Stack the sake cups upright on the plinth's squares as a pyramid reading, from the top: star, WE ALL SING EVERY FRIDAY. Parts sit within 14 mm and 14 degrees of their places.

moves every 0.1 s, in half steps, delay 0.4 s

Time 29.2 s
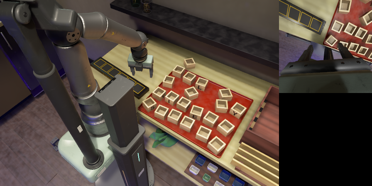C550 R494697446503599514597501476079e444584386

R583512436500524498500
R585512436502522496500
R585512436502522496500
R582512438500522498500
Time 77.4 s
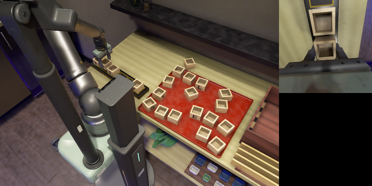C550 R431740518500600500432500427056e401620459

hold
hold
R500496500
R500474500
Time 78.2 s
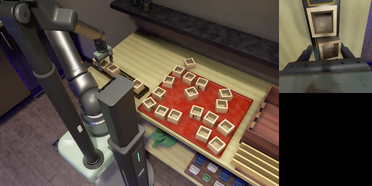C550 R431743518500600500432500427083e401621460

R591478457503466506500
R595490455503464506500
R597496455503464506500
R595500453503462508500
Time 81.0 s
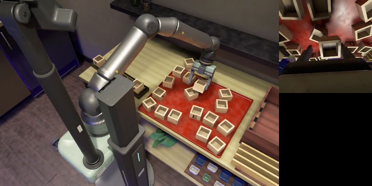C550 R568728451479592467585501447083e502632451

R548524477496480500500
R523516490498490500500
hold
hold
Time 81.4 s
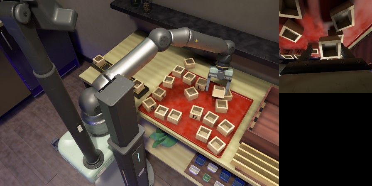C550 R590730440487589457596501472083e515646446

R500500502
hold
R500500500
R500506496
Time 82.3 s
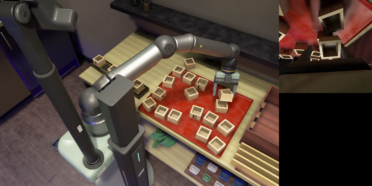C550 R596733437491588454598501481083e518652444

R499548492502500498460
R499548494503500494460
R501546494501500492460
R502546498501500490490
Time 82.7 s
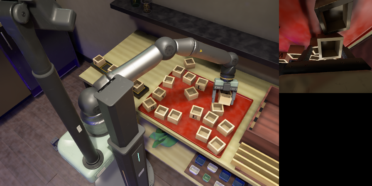C550 R595741431491588453598501482083e519654443

R502542498501500488490
R502520498501506488490
R498494500501514490500
R481466506501526492500
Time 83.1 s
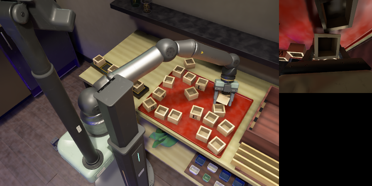C550 R595741430487587453598504481066e521655442

R462442514500534496500
R442446522500536500500
R425466529500536500500
R418480532500536500500
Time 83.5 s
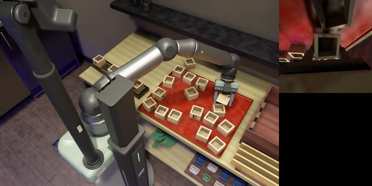C550 R594741429488588454597501477066e520653442

R416486534500538502500e461462524
R418492532500538502500
R416494534500536502500
R417494532500536502500
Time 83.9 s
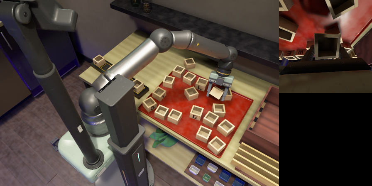C550 R582731434478588458588499452066e513642445

R418496534500536500500
R418496534500536500500
R418496534502538500500
R418496534502538502500
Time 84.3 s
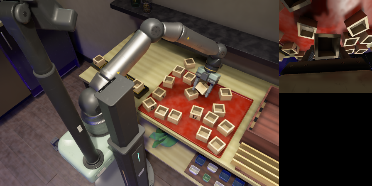C550 R563729442467588466570499429066e504633450

R418496534500536502500
R418496534500536500500
R420494532500536500500
R420494532500536500500
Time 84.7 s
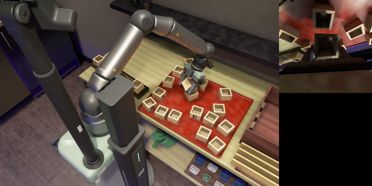C550 R545728449459588477547499412066e495624452

R420496534500536500500
R420496534500536500500
R420496534502536502500
R422494535502536502500
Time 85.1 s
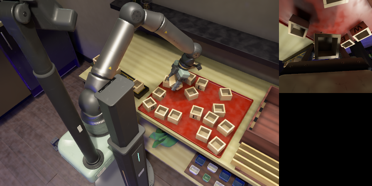C550 R527727457454588490521499402066e485616452

R422494535500536500500
R420496534500536500500
R422498533500536500500
R424498533500536500500
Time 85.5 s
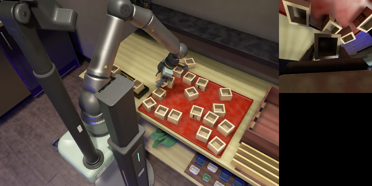C550 R509726464453588503492500400066e475609450

R422500535500536500500
R422504537500536500500
R426508535500536500500
R441514530502530500500
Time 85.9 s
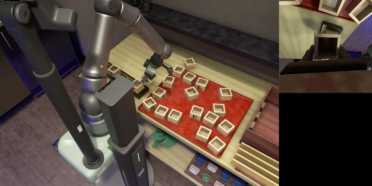C550 R491725472456588516465500406066e464601446

R457520524502522500500
R479514514500512500500
hold
hold
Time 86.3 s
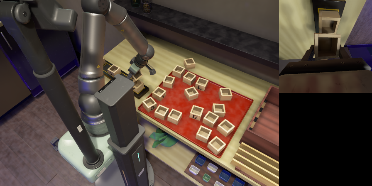C550 R474726480462588527440499420066e454597442

hold
R482498516494500495500
R460498534489498487500
R441498551484494480500
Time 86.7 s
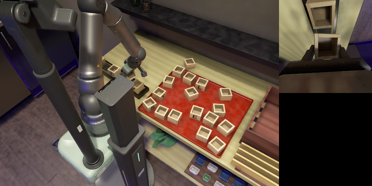C550 R468729483466588532432500427066e452597443

R432498560482494478500
R427498565480494476500
R425496565478494474500
R425496567480494474500
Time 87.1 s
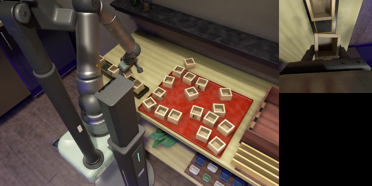C550 R462728488471592526433500426066e448596443

R425498567480494476500e385550527
R427502565480494476500
R432506560482494476500
R449516545486496481500
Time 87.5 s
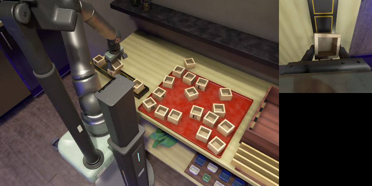C550 R446728503488599510437500422066e428599446

R467524531489498485500
R485518515495498491500
R496506504
hold
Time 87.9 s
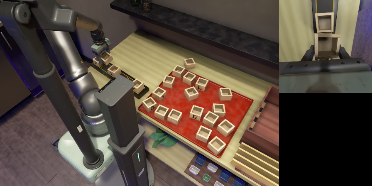C550 R431728517506600495441500420066e404612453

hold
R500532502
R500560502
R500562502
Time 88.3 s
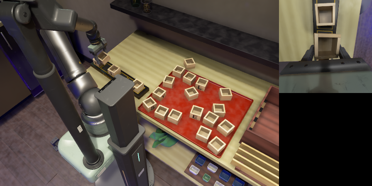C550 R428731520512599492442500419066e397619456

R500546500
R500530500
R500518500
R500508500
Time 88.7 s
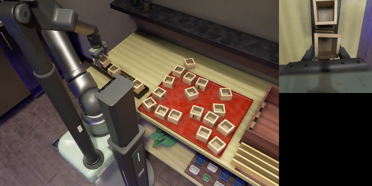C550 R428740520512599491441500419066e397623459

R500504500500500500508
hold
R500500500500500500510
hold
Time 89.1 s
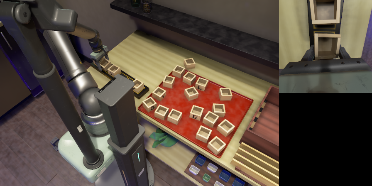C550 R428746520512599492442500419066e397627462

hold
hold
hold
R500500500500500500491
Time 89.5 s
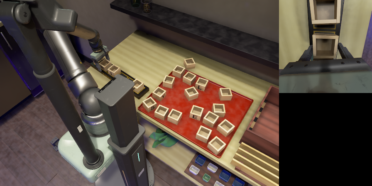C550 R428746520512599492441500419077e397627462

hold
hold
R500500500500500500505
hold
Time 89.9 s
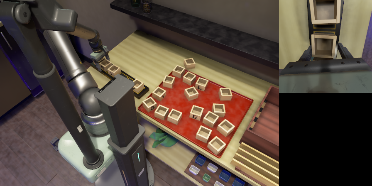C550 R428746520512599492442500419074e396627462

hold
hold
R500500500500500500513
hold
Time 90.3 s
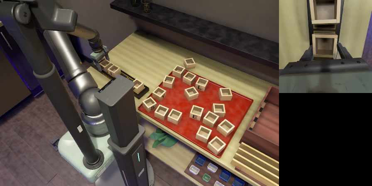C550 R428746520512599492442500419073e396627462

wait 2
R513498487502502504500
R529494475503502506500
R542490462505504509500
R551490455507504511500
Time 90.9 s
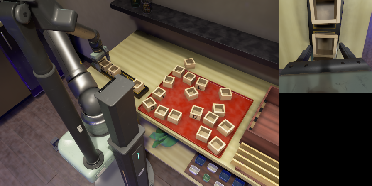C550 R428746520512599492442500419086e396627462

R553490455507504511500
R546490458505504509500
R535492467505504507500
R524494478504502504500
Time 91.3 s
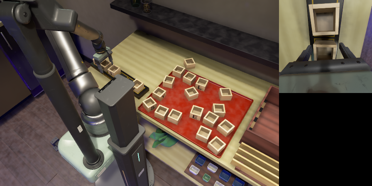C550 R433745515508600494440500420086e402622461

R513498489
R504500496
hold
R500500500500500500466
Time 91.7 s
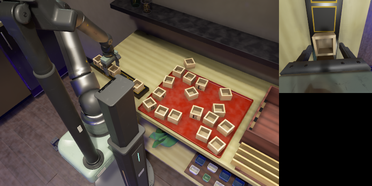C550 R443743506501600499438500422086e414613459

hold
hold
hold
hold
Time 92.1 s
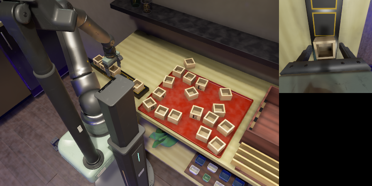C550 R445743504500600500438499422086e415612459

hold
R500500500500502500500
R498496504500506500500
R493492507500508500500
R493496507500510500500
R495502506500510500500
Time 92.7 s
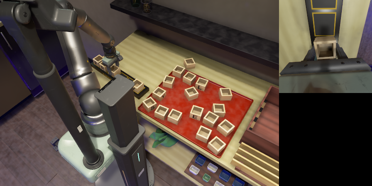C550 R445743504500600500438499422057e416612459

R498506504
R498506502500502500510
R500504502500500500505
R500504500
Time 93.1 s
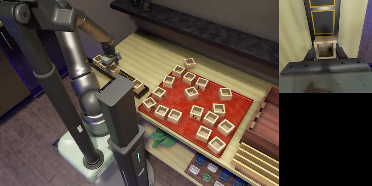C550 R444742506500600500433500426057e414612458

R500508500
R500510500500500500522
R500512500
hold
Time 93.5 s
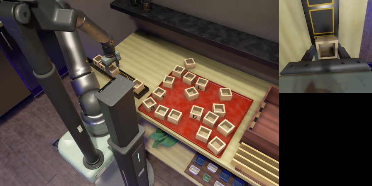C550 R444743506500600499431499427061e414613459

hold
hold
hold
R507506509504500496500
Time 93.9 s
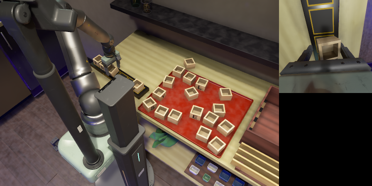C550 R443743506499600499431498427084e414613460

R513504513507500495500
R515506515
R513508513
R509512509
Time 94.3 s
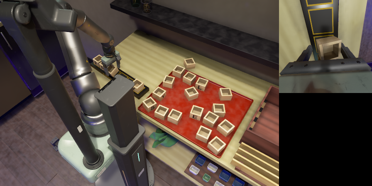C550 R443743506499600499431498427084e414614460

R505514507
R504516504
R504520504
R500516500
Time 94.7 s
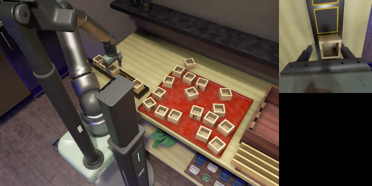C550 R446743508499600500431499427085e415614460

R498504498
hold
hold
hold
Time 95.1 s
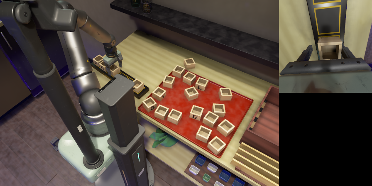C550 R446746509500600501431501427084e415615462

R493498491
R487494485498500502500
R491472489
R500450496
R522438482
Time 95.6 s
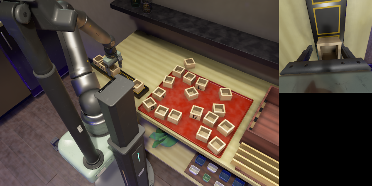C550 R446746509501600501431502427084e415615462

R544438464
R565454450
R576474441500498500460
R582488438498498500460
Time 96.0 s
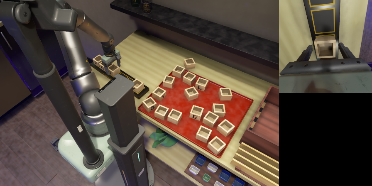C550 R444740506500600501431500427084e414611457

R583492436498498500460
R581496436500498500474
R583498434
R583498436
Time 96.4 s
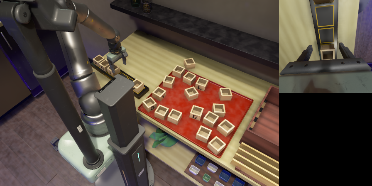C550 R458729496500600501432501427082e421602449

R583498436
R583498436
R583498436498498500500
R581498436
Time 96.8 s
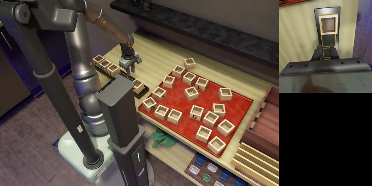C550 R476728481500600501433500426025e433598446

R581496436
R583496436
R582498438
R582498438500498498500
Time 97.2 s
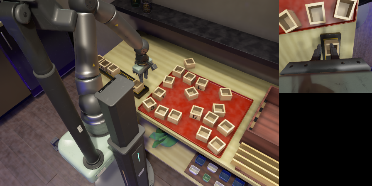C550 R495728467500600500433500426025e445597444

R583498436
R583498436
R583498436
R583496436
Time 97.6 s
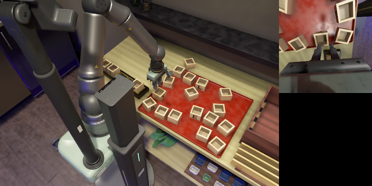C550 R513727453500600500433500426025e458597442

R583498436500498500500
R583498436
R583498436
R580498437
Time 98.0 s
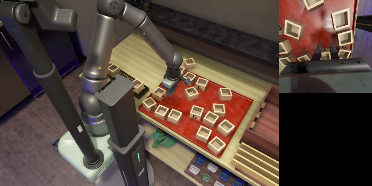C550 R531726438500600500434500425025e471600440

R580500437
R580506437500498498500
R574510441
R559518453
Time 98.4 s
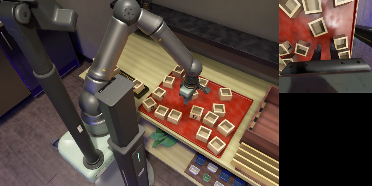C550 R550726424500600500435500424025e485606437

R539522470
R519516486
hold
hold
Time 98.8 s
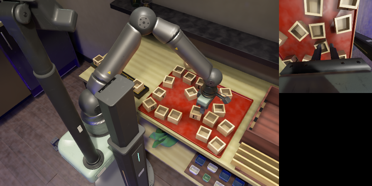C550 R567727410500600501435500424025e499613432

hold
hold
R500534502498500500500
R500568502
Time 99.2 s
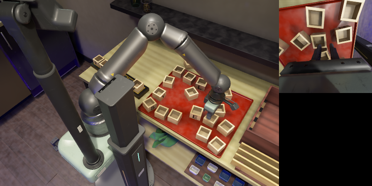C550 R573730405500600501435501424025e505617430

R500570500
R498552498500500500500
R498534500
R500518502
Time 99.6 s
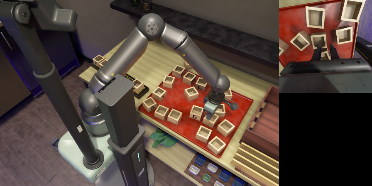C550 R573733406500600500435500424025e506619431

R500506500
hold
R500500500500500500475
hold
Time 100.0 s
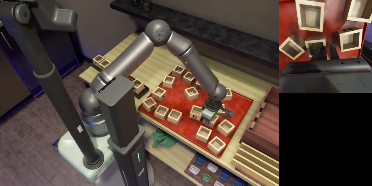C550 R573745406500600500435500424025e511625431

hold
hold
R500496500500498500500
R500476500500492500500
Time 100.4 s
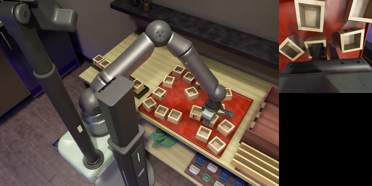C550 R573746406500600500435500424011e511626431

R500454500500484500500
R498440502500474500500
R493436505500466500500
R480444516500462502500
